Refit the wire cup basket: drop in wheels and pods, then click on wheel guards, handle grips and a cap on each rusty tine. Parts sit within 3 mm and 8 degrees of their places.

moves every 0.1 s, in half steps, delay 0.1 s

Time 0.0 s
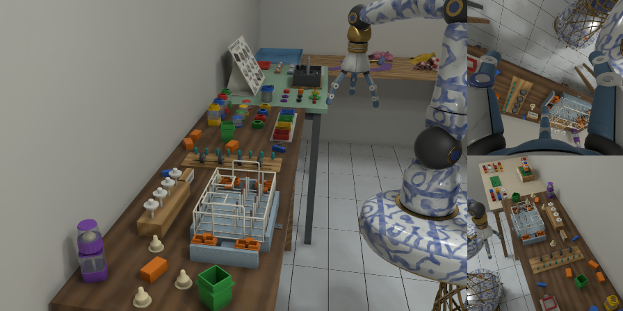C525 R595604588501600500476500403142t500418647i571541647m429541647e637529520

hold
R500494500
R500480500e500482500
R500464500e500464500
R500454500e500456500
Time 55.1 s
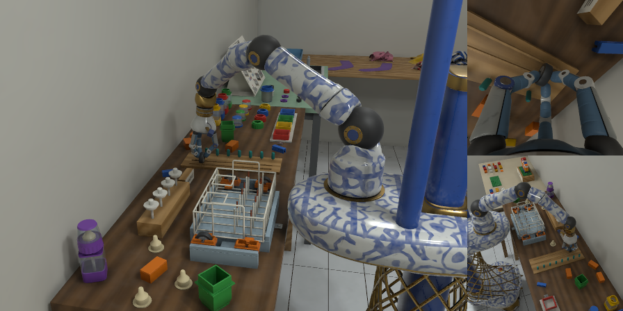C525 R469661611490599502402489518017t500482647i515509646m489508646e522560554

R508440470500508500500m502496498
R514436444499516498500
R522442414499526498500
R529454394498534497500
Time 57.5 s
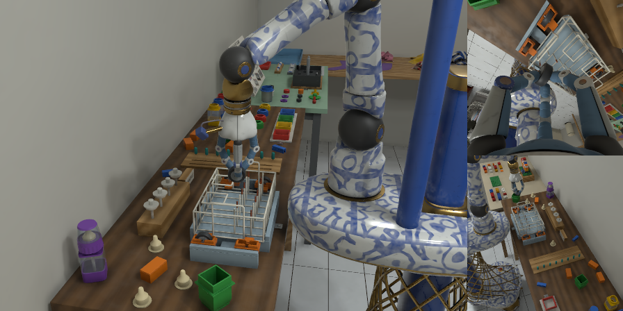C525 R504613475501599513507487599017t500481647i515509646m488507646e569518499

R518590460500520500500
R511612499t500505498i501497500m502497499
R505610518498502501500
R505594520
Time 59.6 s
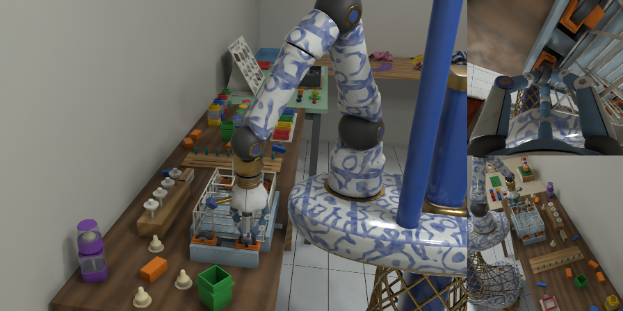C525 R509654472502599514517486598017t500481647i515509646m488507647e553526480

R501514502
hold
hold
hold
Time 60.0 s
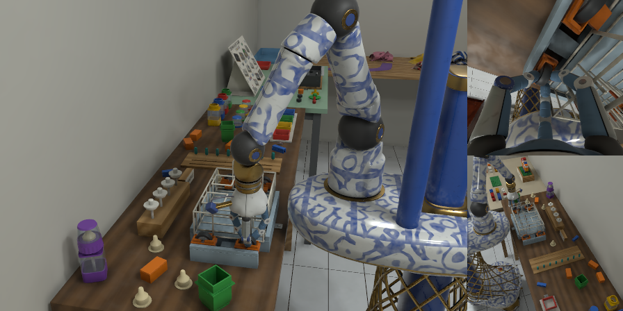C525 R509656472502599514517486598017t500481647i515509646m488507647e552527479

R500500500503500498500t500504498m501497498
R500500500506500499500t500501500i500499500m500499500
R499500498509500500500t500499500i501500500m499500500
R499500498511500499500t500499500i501501500m499501500
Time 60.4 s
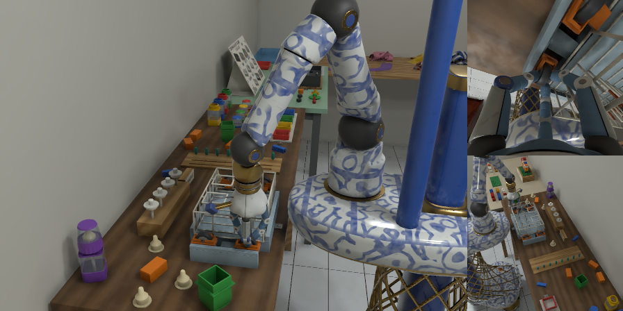C525 R509656472503599517517483597018t500481647i516509646m488508647e552528477

R499500498510500497500t500498500i502501500m498501500
R501500497508500498500t500498500i503502500m497501500
R501500497508500498500t500494500i505503500m493503500
R501500497506500499500t500492500i506503500m491505500
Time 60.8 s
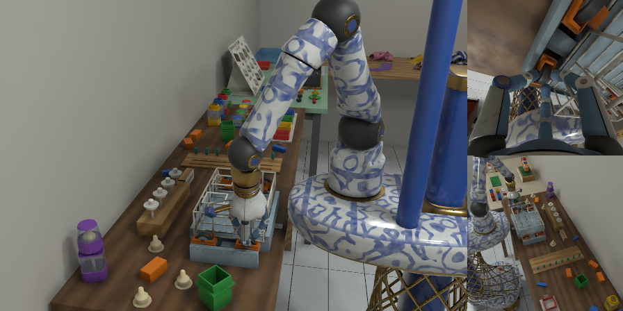C525 R509656472504597523517477596022t500479647i517510646m486509647e552529475

R499500498504500500500
Rt500499500
Rt500502500i501501500m498501500
hold
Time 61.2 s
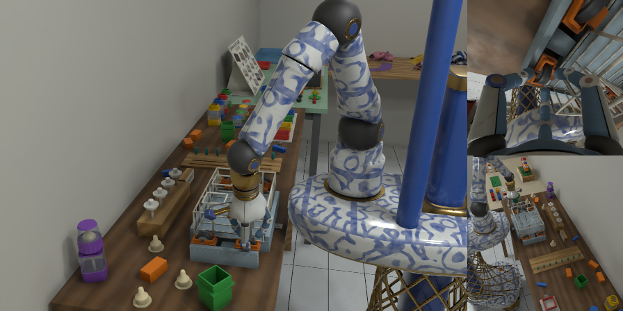C525 R509656472505596526516473595037t500472647i523513646m478513647e552530473

hold
R500480496t500498500i502502500m497501500
R498458488500498500500t500492500i507504500m492504500
R492440474499492498500t500487500i511507500m488507500
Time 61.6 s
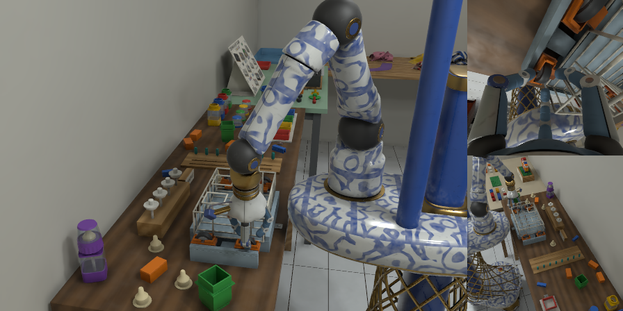C525 R509654471505596526516474595038t500473647i523513646m477514647e553530473

R483430459495482496500t500484500i514508500m486508500
R468442435486460492500t500483500i516509500m485509500
R453464414478438490500t500486500i513507500m488507500
R447490406476424491500
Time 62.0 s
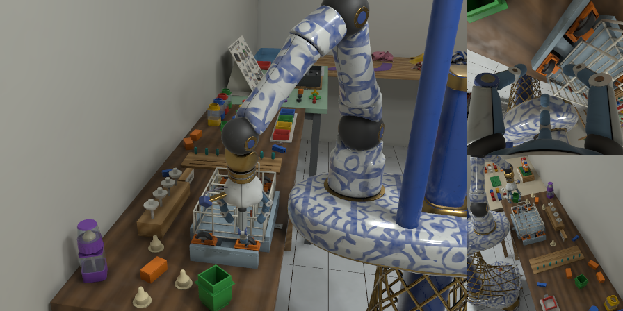C525 R505641462504598522500478598073t500455647i538522647m462522647e556526478

R449508410475422493500
R454518418477428497500
R459524431479440500500
R473530456485460502500
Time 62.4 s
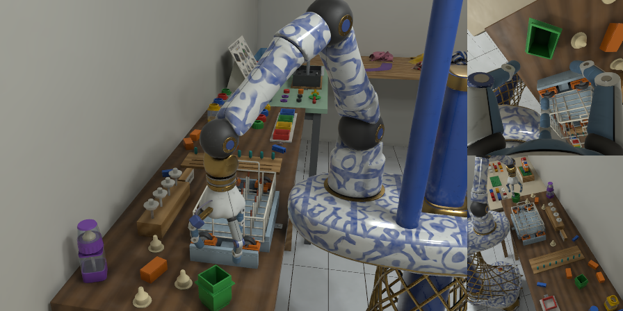C525 R493642441501600506442496582090t500447647i546526647m455526647e545533475

R487532477492480502500
R495520491497492502500
R499506498
hold
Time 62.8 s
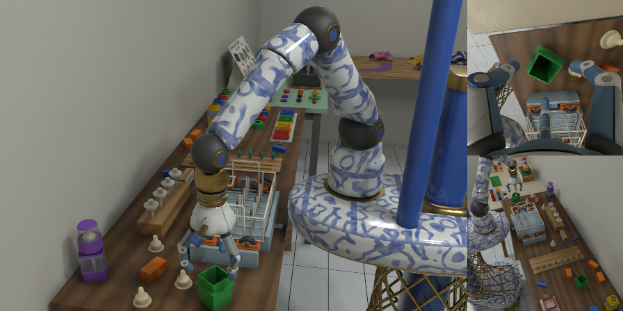C525 R490647436500600501431499573090t500447647i546526647m455526647e542535474

R500500500
hold
hold
hold
R499516498t500504500i496498500m504498500
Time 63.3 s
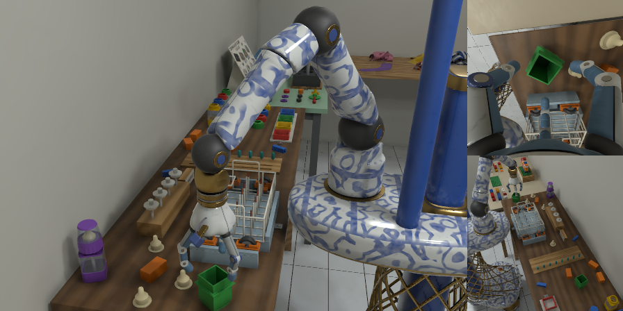C525 R490647436500600501432499573090t500447647i546526647m455526647e542535474

R497534495499502498500
R495540496t500504500i496498500m504498500
R497534499t500505500i496498500m504497500
R500518500498500501500t500505500i496498500m504497500
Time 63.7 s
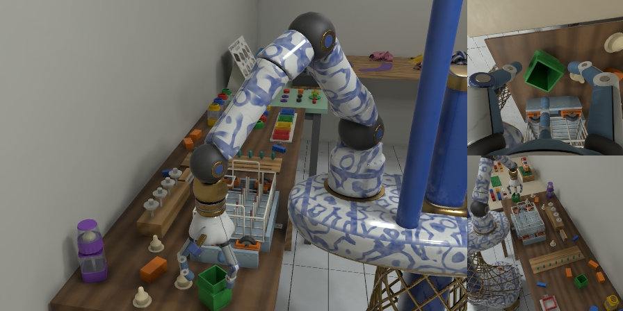C525 R489654435501600500432500573081t500451647i542524647m458524647e538539471

R503506501t500505500i496498500m504497500
Rt500505500i496497500m505498500
Rt500505500i496497500m505498500
Rt500506500i496497500m505498500
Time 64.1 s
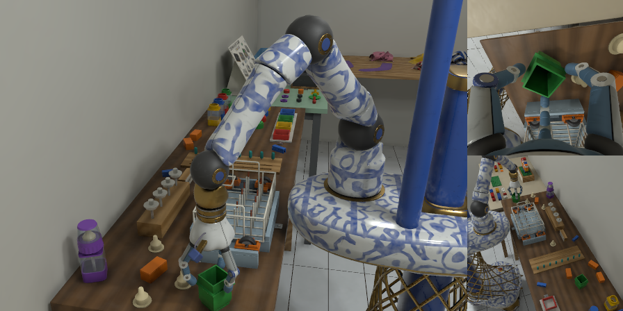C525 R489656435500600500432500573069t500458647i538521647m464521647e538539471

Rt500506500i495498500m505497500
Rt500506500i495498500m505497500
Rt500506500i495498500m505497500
Rt500503499i497498499m503498499
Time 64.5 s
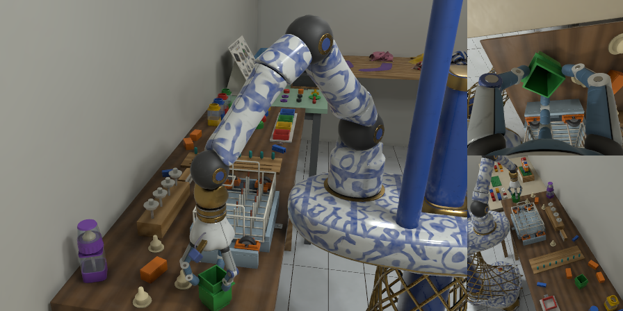C525 R489656435500600500432501573060t500463647i534520647m467519647e538539471

Rt500506497i491495497m509495497
Rt500510496i486492495m514492495
Rt500511497i484492495m516492495
hold
